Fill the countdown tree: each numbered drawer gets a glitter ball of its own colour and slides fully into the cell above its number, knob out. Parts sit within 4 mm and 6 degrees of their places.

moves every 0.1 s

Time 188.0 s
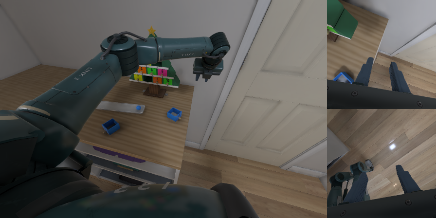C543 R618601234500600500576500435060e606504172 L545581385506585553599500488035e469534333 E526543

B506475508
B505479506
B505483505
B504487504
B503490503
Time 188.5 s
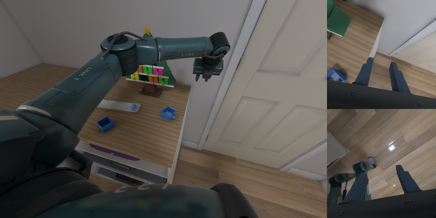C543 R617601234500600500576500435060e607504172 L545581385506585553599500488035e470534333 E526543

B501494502
hold
hold
hold
hold
hold
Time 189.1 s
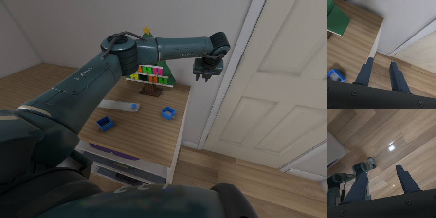C543 R618601234500600500576500435060e608504172 L545581385506585553599500488035e470534333 E526543

E504498
E521487
E544472
E558463
E550468
